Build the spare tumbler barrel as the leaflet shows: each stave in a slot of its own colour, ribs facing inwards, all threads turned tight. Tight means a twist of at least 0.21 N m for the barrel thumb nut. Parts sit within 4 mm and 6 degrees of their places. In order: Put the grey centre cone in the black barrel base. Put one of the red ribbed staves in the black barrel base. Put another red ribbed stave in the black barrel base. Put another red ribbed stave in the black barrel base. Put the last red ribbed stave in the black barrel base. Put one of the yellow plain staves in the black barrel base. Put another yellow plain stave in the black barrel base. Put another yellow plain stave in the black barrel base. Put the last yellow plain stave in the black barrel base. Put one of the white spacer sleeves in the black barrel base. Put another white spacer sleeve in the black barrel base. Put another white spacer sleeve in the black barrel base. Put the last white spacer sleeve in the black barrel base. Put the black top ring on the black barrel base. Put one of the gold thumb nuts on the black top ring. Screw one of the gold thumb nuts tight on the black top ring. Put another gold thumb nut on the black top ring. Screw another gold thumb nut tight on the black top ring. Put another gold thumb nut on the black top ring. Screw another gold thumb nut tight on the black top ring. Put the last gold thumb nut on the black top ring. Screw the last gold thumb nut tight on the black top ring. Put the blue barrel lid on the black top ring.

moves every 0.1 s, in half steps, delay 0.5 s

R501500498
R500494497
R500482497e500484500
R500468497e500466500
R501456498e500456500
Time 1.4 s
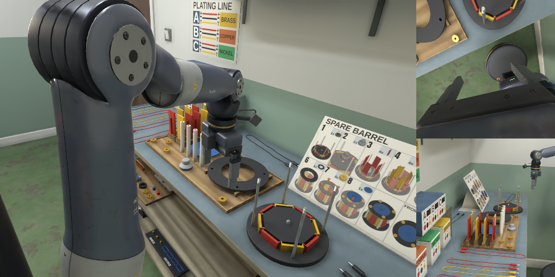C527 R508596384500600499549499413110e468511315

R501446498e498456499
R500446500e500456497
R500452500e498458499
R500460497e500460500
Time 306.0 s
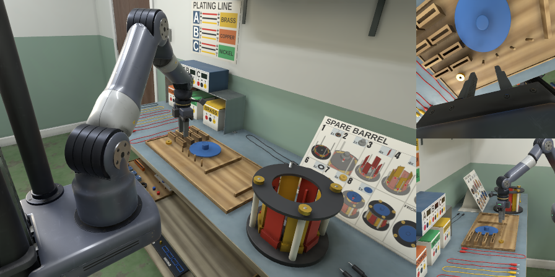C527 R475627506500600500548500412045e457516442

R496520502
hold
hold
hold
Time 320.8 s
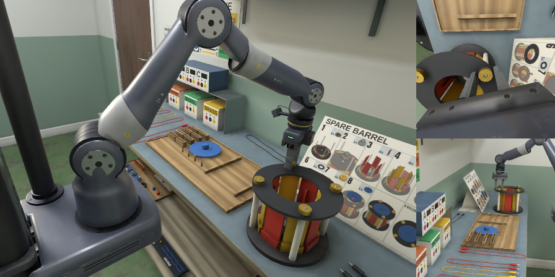C527 R566607414500600500553500585037e496506393

hold
hold
R498498499500546500500
R498498499501594498500
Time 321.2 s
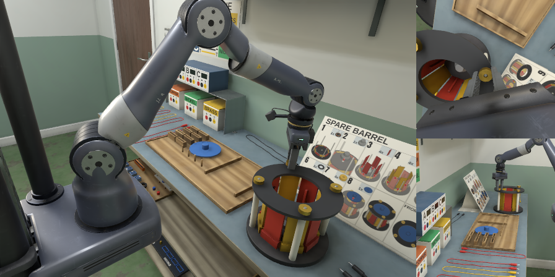C527 R566607414499600500519500598027e496506393

R498498499500610500500
R498498499500610500500
R498498499500612500500
R498498499500612500500
R497498498500610500500
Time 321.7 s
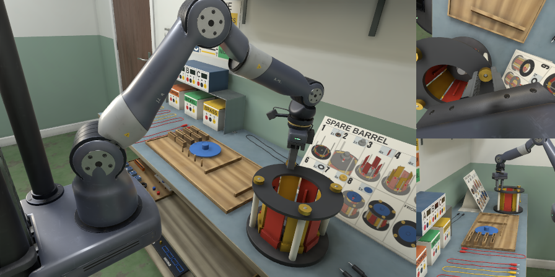C527 R566607414499600500541500591027e496506393

R497498498500610500500
R497498498500610500500
R497498498502610501500
R497498498500612500500
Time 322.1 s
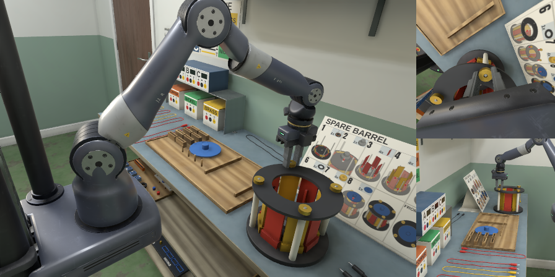C527 R566607414500600500595500530027e496506393

R497498498500610500500
R497498498502612501500
R497498498502610501500
R497498498502610501500
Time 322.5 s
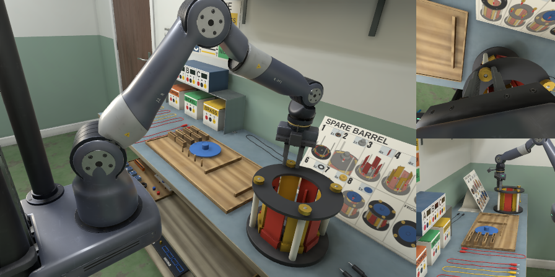C527 R566607414500600500587500451027e496506393

R497498498502612501500
R497498498502610501500
R497498498503610500500
R497498498501612498500
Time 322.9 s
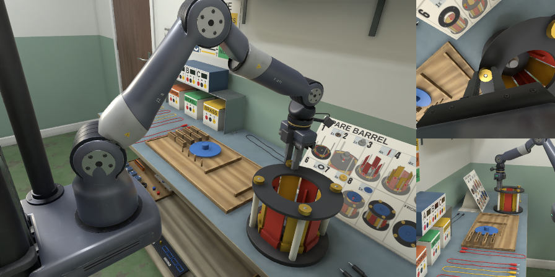C527 R566607414500600499522499402027e496506393

R498498499500612500500
R498498499500612500500
R498498499501610498500
R498498499501610498500
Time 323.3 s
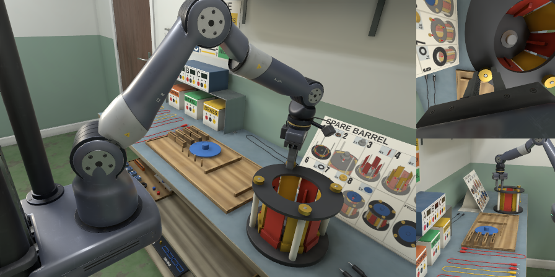C527 R566607414500600499443499418027e496506393

R498498499501612498500
R498498499501610498500
R498498499501606498500
R498498499501582498500
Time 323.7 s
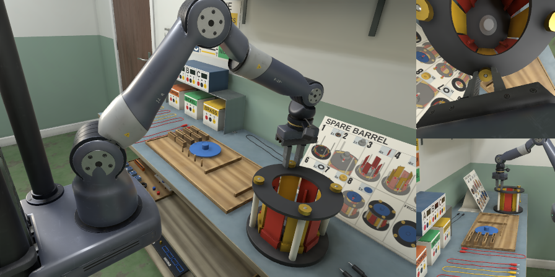C527 R566607414500600499401500487027e496506393

R498498499500554500510
R498498499500528500509
hold
hold
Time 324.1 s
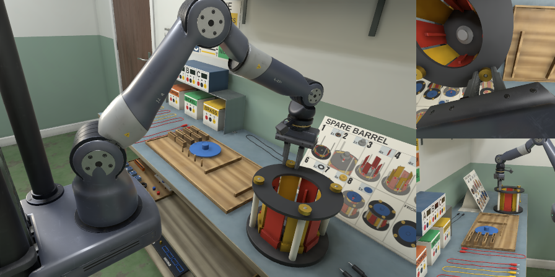C527 R566607414500600499423500564027e496506393

R498500499501492498500
R498500499500454500500
R498498499500412500500
R498498499500394500500
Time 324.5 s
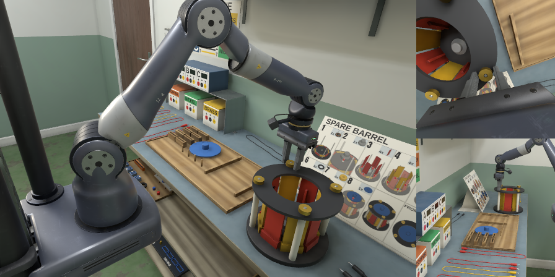C527 R566607414500600499450500587036e496506393

R498498499500392500500
R498498499500390500500
R498498499500388500500
R498500499500390500500
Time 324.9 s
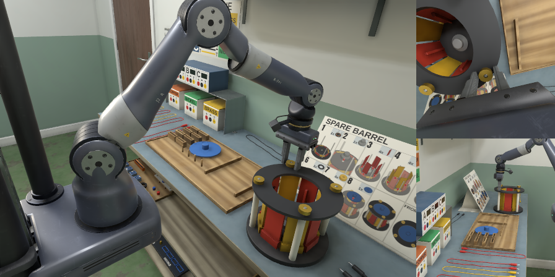C527 R566607414500600499431500573036e496506393

R498500499500388500500
R498498499500390500500
R498498499500388500500
R498498499500390500500
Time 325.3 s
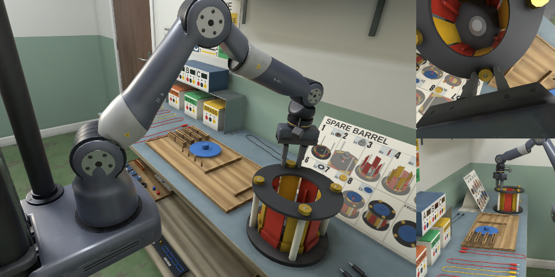C527 R566607414500600500400500499036e496506393

R498498499500390500500
R498498499500390500500
R498500499500388500500
R498500499500388500500
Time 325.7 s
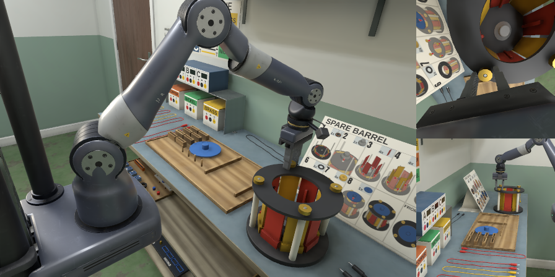C527 R566607414500600500433499426036e496506393

R498498499501390498500
R498498499501390498500
R498498499498388499500
R498500499498390499500
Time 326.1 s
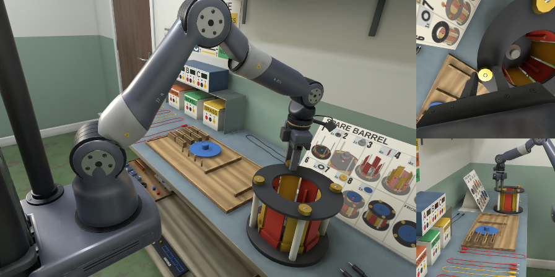C527 R566607414500600500510500400036e496506393

R500498500500390500500
R498498499500390500500
R498498499500390500500
R498500499498390499500
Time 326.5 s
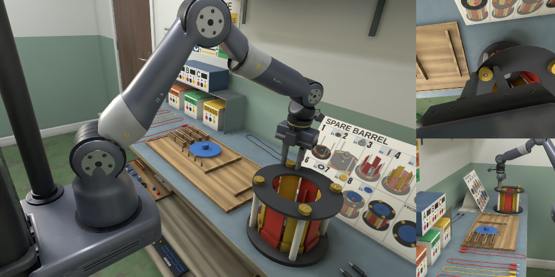C527 R566607414500600500580500441036e496506393

R498500499498390499500
R498498499500390500500
R498498499500394500500
R498498499500416500500
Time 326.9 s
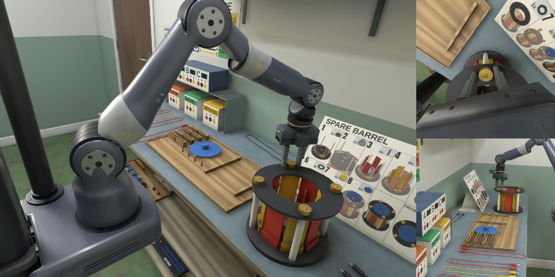C527 R566607414500600500598500519036e496506393

R498498499500444500464
R498498499501472498500
hold
hold
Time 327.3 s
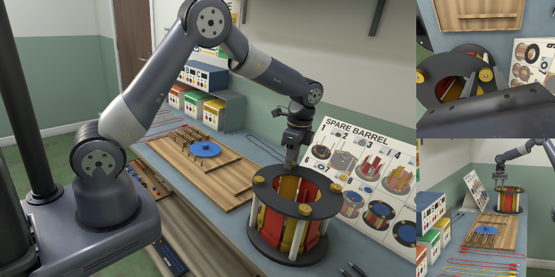C527 R566607414500600500553501585036e496506393

R498500499500500500500
hold
hold
R498500499500546500500
